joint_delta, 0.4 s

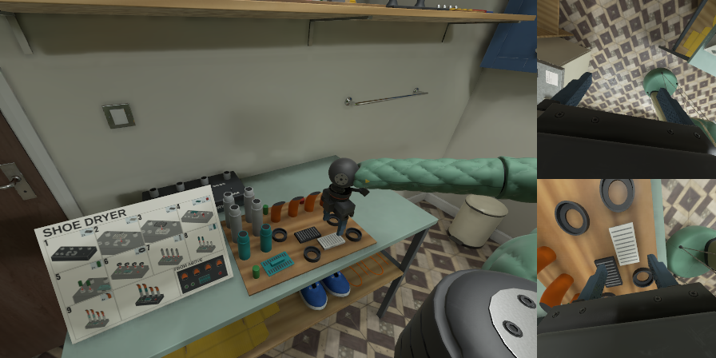R joints 92 98 -107 127 -99 78 -48, 475 -573 98, 0 0 -100, -98 22 0, 68. L joints 18 117 -6 102 118 -97 8, 527 692 542, 0 0 -100, 0 -100 0, 110. Torso joints 681. Base. Head -35 33. Camera 128 -52 661, 68 -49 -54, -58 -81 0

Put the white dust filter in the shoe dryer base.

R522500446487480474495500 L501499498501499501500500 T502 B500500500 E500500
